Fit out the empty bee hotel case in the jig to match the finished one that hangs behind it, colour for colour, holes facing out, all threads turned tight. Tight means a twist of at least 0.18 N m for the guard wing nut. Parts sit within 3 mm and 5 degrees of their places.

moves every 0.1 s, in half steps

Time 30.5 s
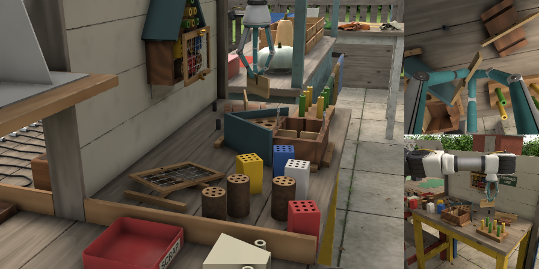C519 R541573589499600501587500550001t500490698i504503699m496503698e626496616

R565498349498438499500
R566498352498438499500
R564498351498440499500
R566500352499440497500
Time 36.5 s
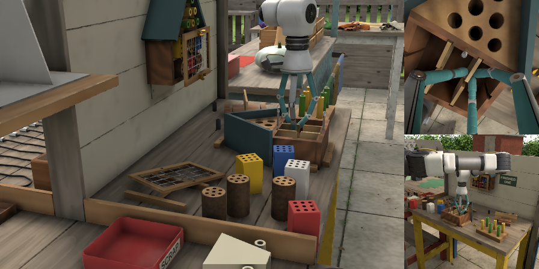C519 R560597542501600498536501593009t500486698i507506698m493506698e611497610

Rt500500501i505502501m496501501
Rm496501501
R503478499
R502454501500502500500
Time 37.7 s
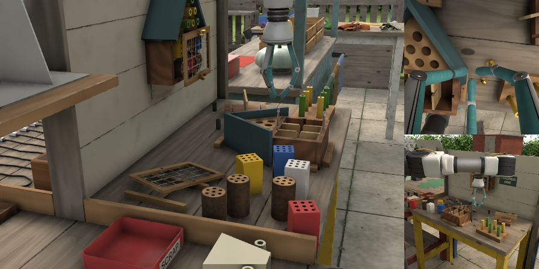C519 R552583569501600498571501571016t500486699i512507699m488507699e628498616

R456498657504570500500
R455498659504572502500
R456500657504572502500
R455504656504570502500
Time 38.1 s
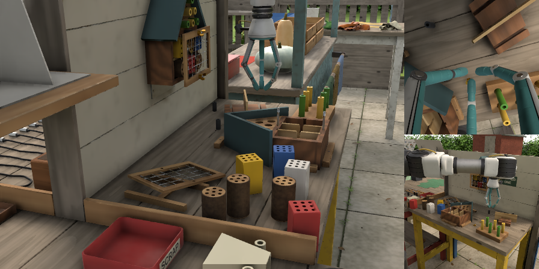C519 R544583598501600498594500534016t500486699i512507699m488507699e631499617

R458512644504566500500e470492492
R463520629504558500500
R475530597504544500500
R485536562502528501500
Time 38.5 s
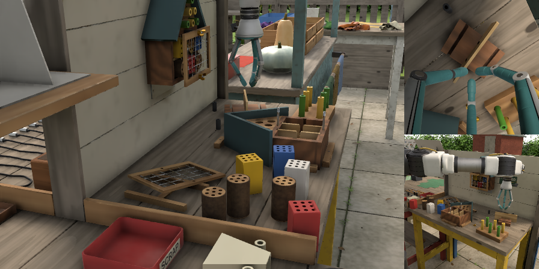C519 R538586619501600499600499502016t500486699i512507699m488507699e626498616

R494530530
R498516513501506503500
hold
R503498499
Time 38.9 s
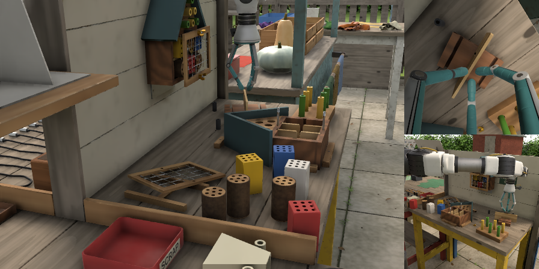C519 R536590624500600499600500496016t500486699i512507699m488507699e624499615

hold
R502498496
Rt500497500i502501500m497502500
R503512495t500495500i504502500m495503500
R503528495503500499500i504502500
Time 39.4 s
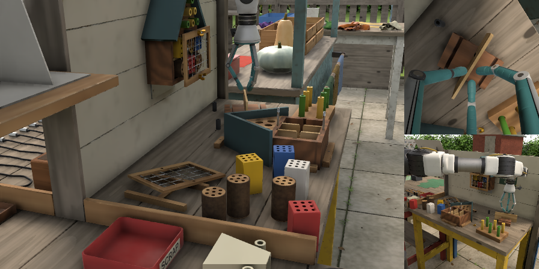C519 R536590624500600500600500495021t500483699i514508699m485508699e625499615

R503540495
R502542496
R504532497
R503518499
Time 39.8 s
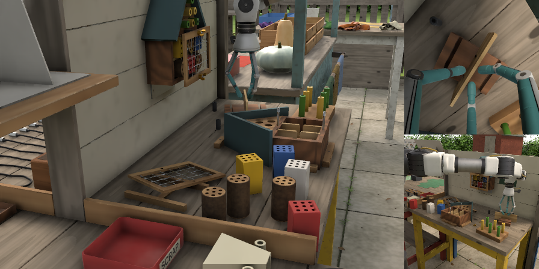C519 R536597623501600501600499495026t500481699i517510699m483510699e623500615

hold
hold
hold
hold
Rt500503500i496498500m503498500
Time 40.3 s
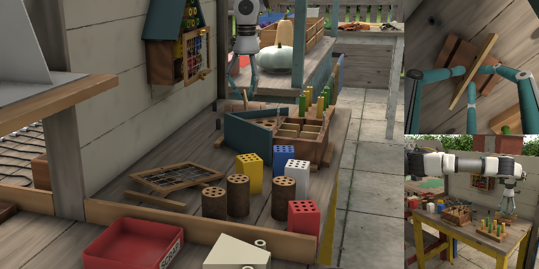C519 R536598624500600501600500495026t500481699i517510699m483510699e622500615

Rm504498500
Rt500504500i496497500
Rt500504500i496497500m504498500
Ri496497500
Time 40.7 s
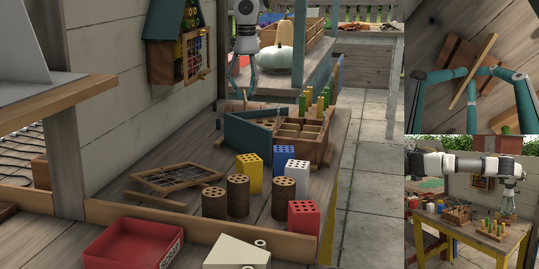C519 R536598623500600501600500495014t500486699i511506699m488507699e622500615

Rt500504500i496498500m503498500
Ri496498500m503498500
Rt500504500i495497500m503498500
Rt500499500i500500499m504498500
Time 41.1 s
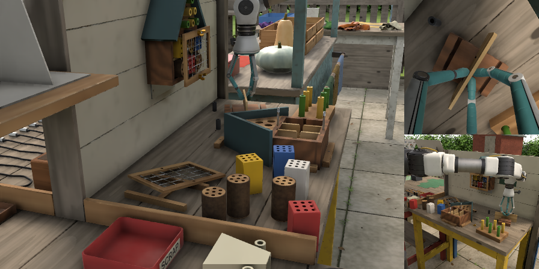C519 R536598623500600501600500495008t500488699i507505700m491505699e622500615

Ri501500499m504497500
Rm504497500
Rm504497500
Rt500505498i495497498m506496497
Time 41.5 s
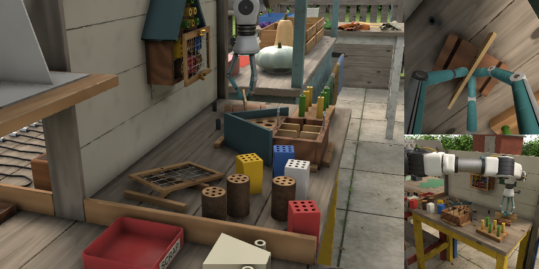C519 R536598623500600501600500495006t500487699i508505699m496503700e622500615

Rt500512496i486491494m514491493
Rt500519493i478487490m521487488
Ri479488489m521487488
R504486497t500518493i479488490m522486488
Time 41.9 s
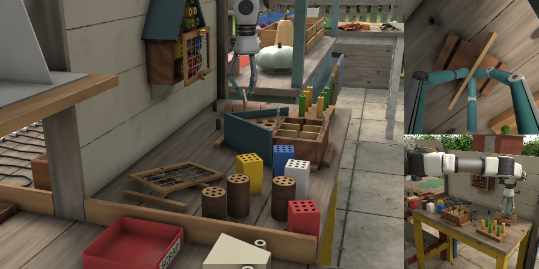C519 R536598624500600501600500495001t500489698i505503698m497503699e622500615

R504464497
R503434495
R505398489500502500500
R509374473
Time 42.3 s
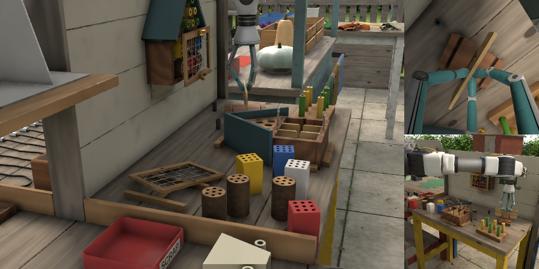C519 R536588623500600501600500495001t500489698i505503698m497503699e624499615

R518364446500506500500
R525372417500508500500
R536396386500512500500
R542424365500514500500
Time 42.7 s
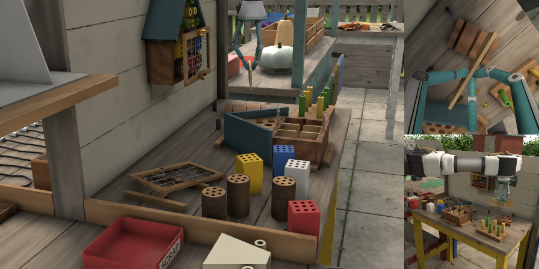C519 R540570610499600501600501491001t500489698i505503698m497503699e629497616

R547454349500516500500
R549474341499516497500
R551488338499516497500
R549494337499516497500
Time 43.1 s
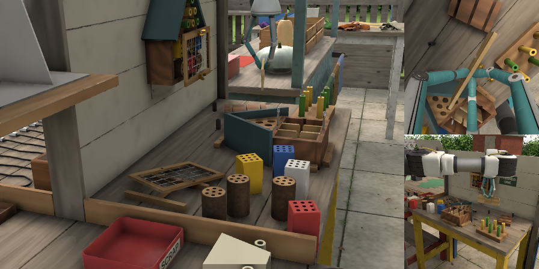C519 R547566586500600501598500482001t500489698i505503698m497503699e631497617

R549498337498516499500
R551498338498516499500
R551502338498516499500
R551506338498516499500
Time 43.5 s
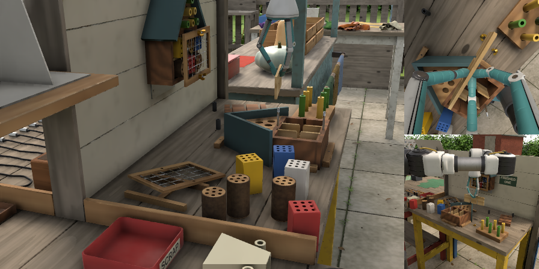C519 R554566561500600501596500474001t500489698i505503698m497503699e625496615

R550518340498516499500
R547534349498516499500
R540554373498514499500
R532566402498510499500
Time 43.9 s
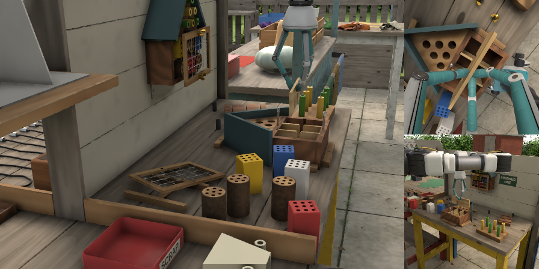C519 R561572538500600501594500466001t500489698i505503698m497503699e612496611

R521568439
R513556469499504502500
R508536488
hold
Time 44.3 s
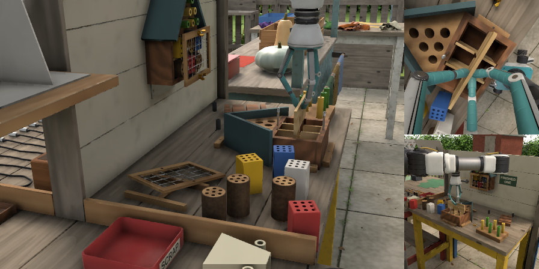C519 R562581533500600501593500464001t500489698i505503698m497503699e607499608

hold
R502498496498500499500
hold
hold
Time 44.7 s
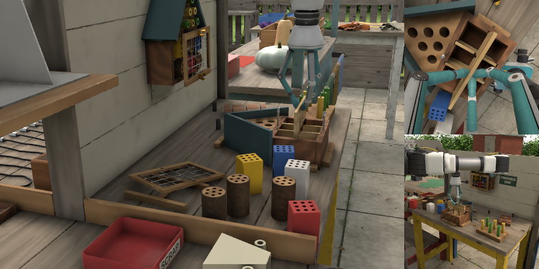C519 R562581533500600500593500464001t500489698i505503698m497503699e607499608

Re501466498
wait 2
R503498499502500501500
R503498499505500503500
R505500498507500504500
R505504498
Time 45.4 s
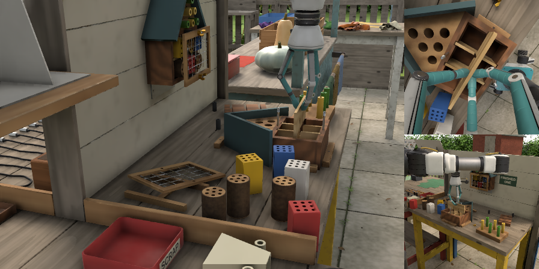C519 R562581533500600501593501464001t500489698i505503698m497503699e607499608

R504510497
R503512499
R503514499
R503514499
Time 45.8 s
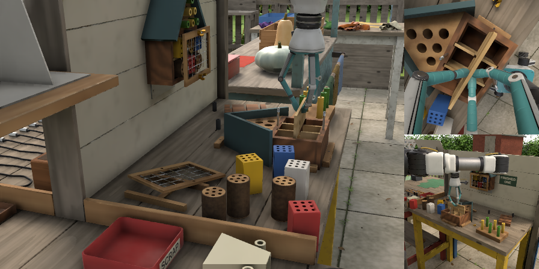C519 R563583533499600503593502464001t500489698i505503698m497503699e606499607

R504514497
R504514497
R501514498
R501514498
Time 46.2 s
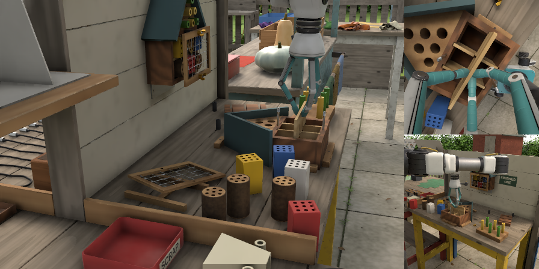C519 R563585533499600503593502464001t500489698i505503698m497503699e606500607

R501512498
R504512497
R504512497
R504514497
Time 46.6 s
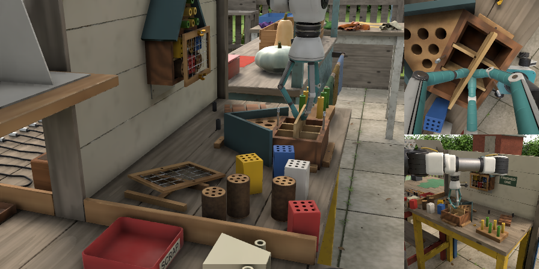C519 R563588533499600503593502464001t500489698i505503698m497503699e606501607

R503514499
R501514498
R501514498
R501514498
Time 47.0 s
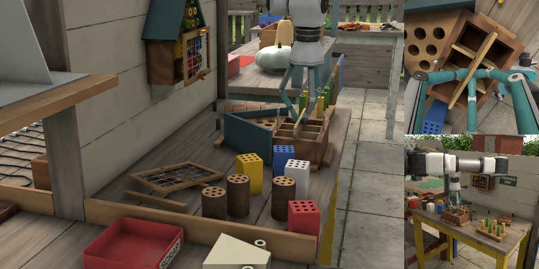C519 R563591533499600503593502464001t500489698i505503698m497503699e606502607

R503512499
R504512497
R504512497
R502514496
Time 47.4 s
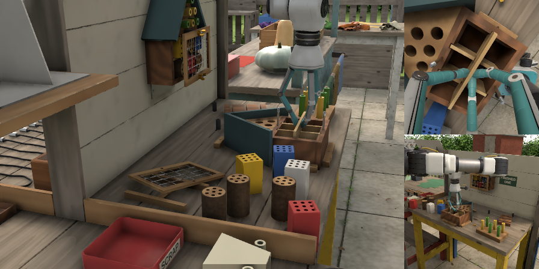C519 R563593533499600503593502464001t500489698i505503698m497503699e605503607

R501514498
R501514498
R503514499
R503514499
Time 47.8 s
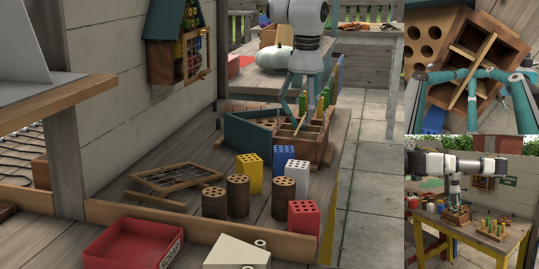C519 R563595533499600503593502464001t500490698i505503698m497503699e605503607

R503514499
R501514498
R501512498
hold
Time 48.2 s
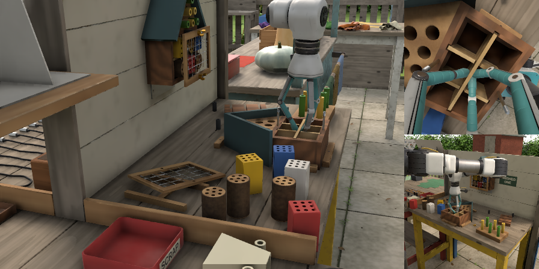C519 R563598533499600503593502464001t500490698i505503698m497503699e605504606

R503498499
hold
hold
hold
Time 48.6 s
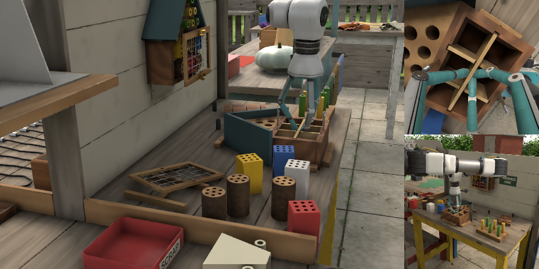C519 R563598533499600503593502464002t500489698i505504698m497503699e605504606

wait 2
Rt500512496i485491494m515490493
Rt500504499i496497498m505497498
Rt500499500i501500500m499500500
Rt500499500i501501500m499500500
Rt500498500i501501500m499501500
R502498496i501500500m499501500
Rm499500499
hold
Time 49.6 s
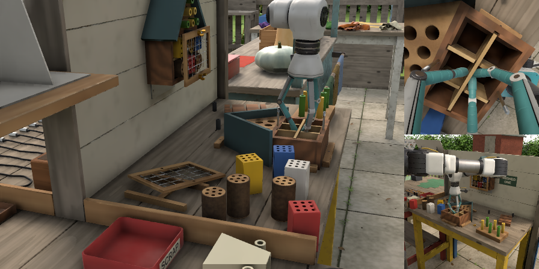C519 R563598533499600503593502464007t500486698i507505698m494505699e605504606

R501492498t500502500i501500500
R502470496t500503499
R501446485500496500500
R494434448500482504500
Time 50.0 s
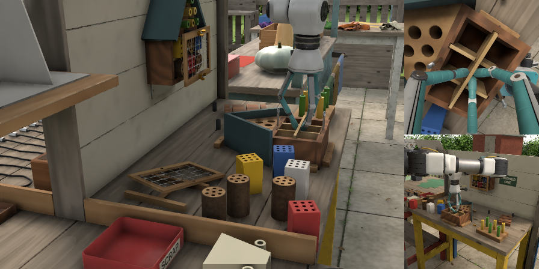C519 R563593532499600503593502464007t500488698i508505699m494505698e605503607

R488438407498466508500t500502500
R481454366498450513500
R477470344497442514500t500499501i502501500m495502501e390492415
R475484334497438514500t500497501i503502501m494502501
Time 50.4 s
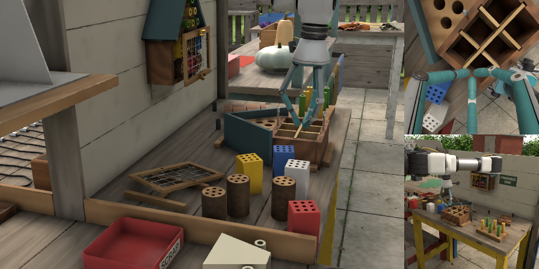C519 R559587513492600501599508489009t500489698i509506699m491506699e592502598

R474492331495436515500t500497501i504502501m495502501
R476496330495436515500t500498501
R476498330495436515500
R476498330495436515500t500499500e420502381
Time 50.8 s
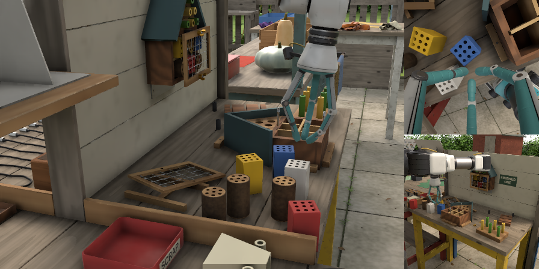C519 R554586486485599495596516523015t500486700i512507699m488507699e575502579

R476500332495436515500
R474500331495436515500
R474500331495436515500
R474500331495436515500
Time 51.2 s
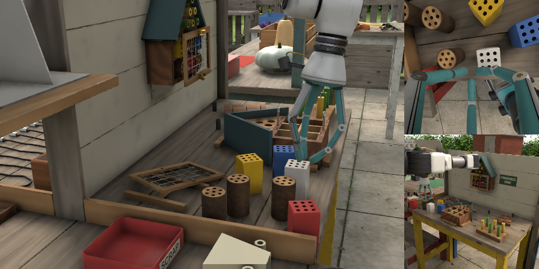C519 R549586459481597487581523554016t500486699i512507699m488507699e564503559

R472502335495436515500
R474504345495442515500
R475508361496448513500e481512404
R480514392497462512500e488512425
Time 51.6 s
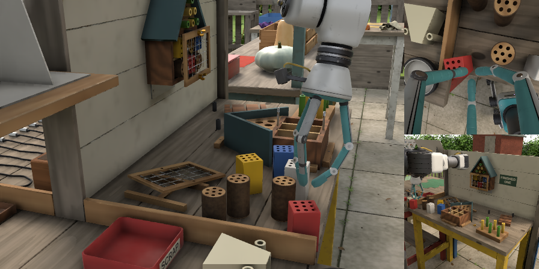C519 R545587438480596480561529574016t500486699i512507699m488507699e558505540

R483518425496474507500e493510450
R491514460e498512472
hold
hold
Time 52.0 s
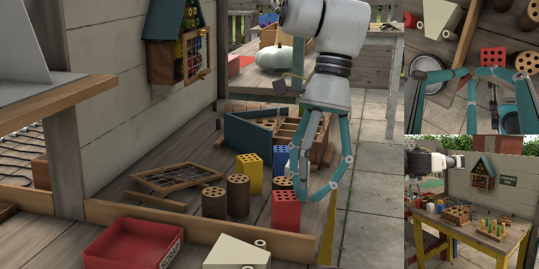C519 R542589428479595476552531580016t500486699i512507699m488507699e557506533

R501498498499500502500
hold
hold
R497492505505490503500
R494488513513478504500
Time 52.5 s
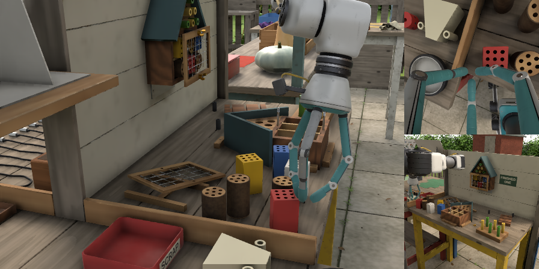C519 R542589428479595476551532580016t500486699i512507699m488507699e557506533

R484488523524460505500
R479492530532446507500
R475496532536440509500
R477496533536440509500
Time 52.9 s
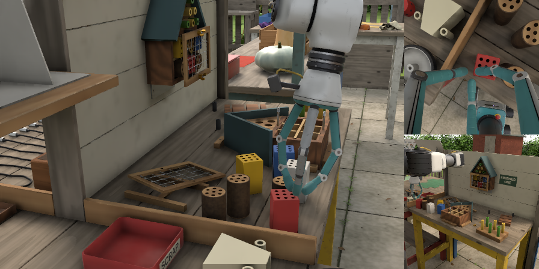C519 R539588433480597485528520594016t500486699i512507699m488507699e557502531

R482496527530450506500
R488496521524462505500
R492498512514476503500
hold
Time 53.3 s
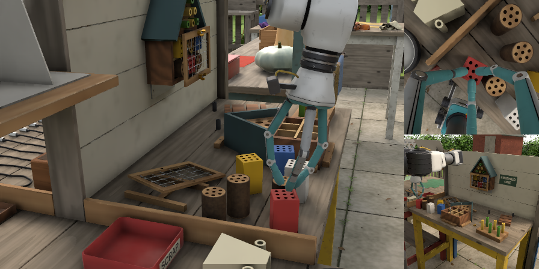C519 R536588438480598494505507600016t500486699i512507699m488507699e557499529

R499498502
hold
hold
hold
Rt500497500i503501500m497502500
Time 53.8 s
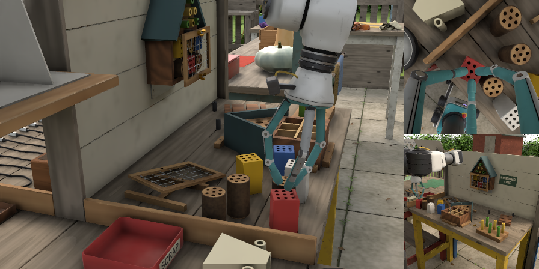C519 R536588438480598495503506600016t500486699i512507699m488507699e557499529

Rt500491500i508504500m492504500
Rt500487500i512507500m488507500
Rt500484500i514508500m486508500
Rt500484500i515509500m485509500
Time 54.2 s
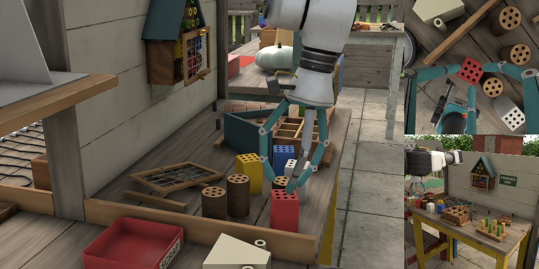C519 R536588438480598495503506600050t500468699i527515700m473515700e557499529

Rt500488500i511507500m488507500
Rm493504500
hold
R503500499t500499500
R501512498
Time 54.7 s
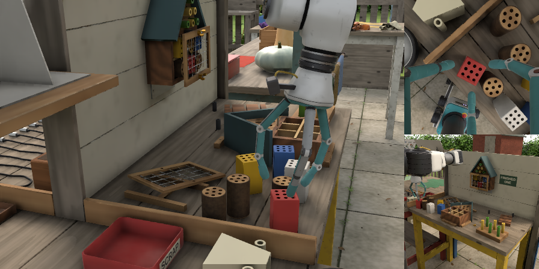C519 R536588438480598495503506600070t500459699i535521699m464521700e557499529

R499524497502498501500
R499534497
R498538495
R500536496
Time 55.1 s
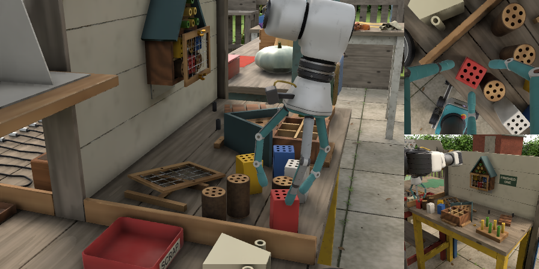C519 R535593438480598495502505600070t500459699i535521699m464521700e557501528

R499532497
R501520498
hold
hold
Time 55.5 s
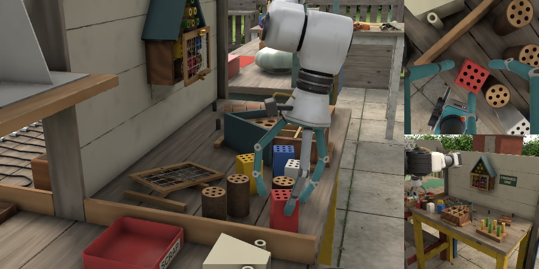C519 R535597438480598495502505600070t500459699i535521699m464521700e557504527

hold
hold
hold
hold
R501500498
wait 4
Rt500505500i496497500m504497500
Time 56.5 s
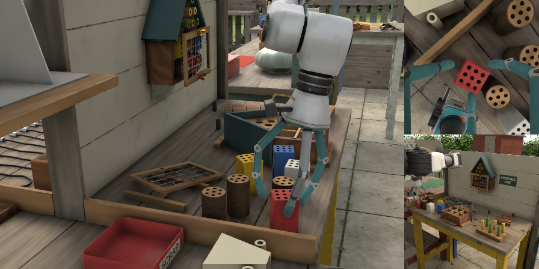C519 R535597438480598495502505600070t500459699i535521699m464521700e557504527

hold
Rt500505500i496497500m505497500
Rt500505500i496498500m505498500
Rt500505500i496498500m505498500
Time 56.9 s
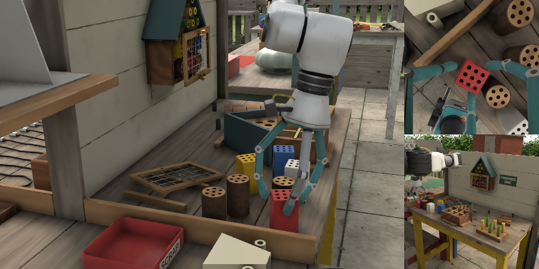C519 R535597438480598495502505600059t500464699i531518700m469518700e557504527

Rt500505500i496498500m505497500
Rt500505500i495498500m501500500
Rt500505500i499500500
Rt500505500i500501500
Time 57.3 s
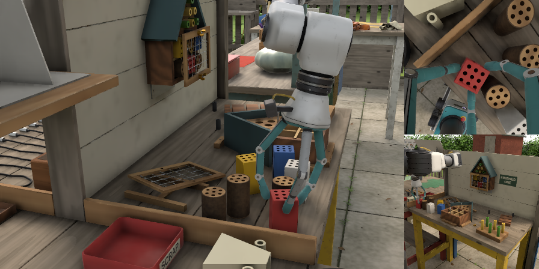C519 R535597438480598495502505600051t500471699i528516700m471516700e557504527

Rt500503499i494497498m507496498
Rt500508498i484491496m515491496
Rt500513496i477486493m523487493
R513494497t500514495i477488493m523489493
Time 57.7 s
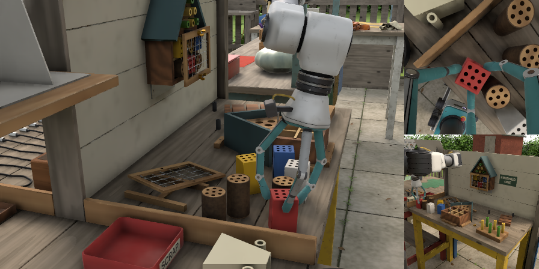C519 R535597438480598495502505600045t500475699i527514699m473514699e557504527

R531488495t500513496
R544490493i477491493m523491494
R546498492t500510498i476491493
R537506493
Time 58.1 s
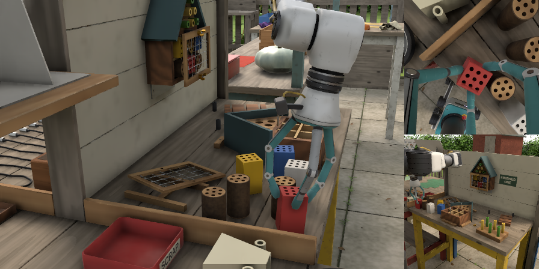C519 R540596437479598495502505600042t500478697i527514699m473513699e557503527

hold
Ri476491493m524492493
hold
Ri476493494m524493494
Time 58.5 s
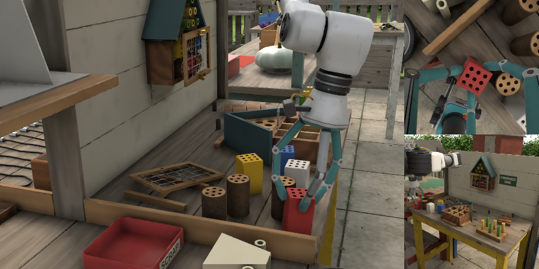C519 R542597437479598495502505600042t500478698i527514699m474514699e557504526

hold
hold
Rt500504499i488496497m512496497
Rt500499500i499500500m500499500
Rt500499500i501500500m499500500
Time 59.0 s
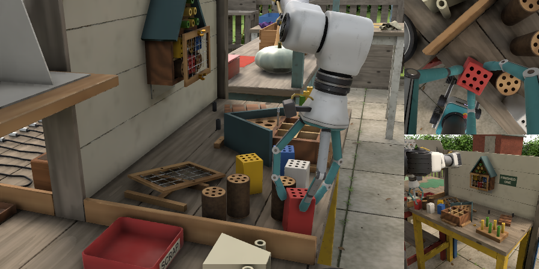C519 R542597437480598495502505600044t500477698i528514699m473514699e557504526

Rt500499500i501501500m499501500
Rt500498500i501501500m498501500
Rt500497500i501502500m498502500
Rt500488501i506505500m493505500
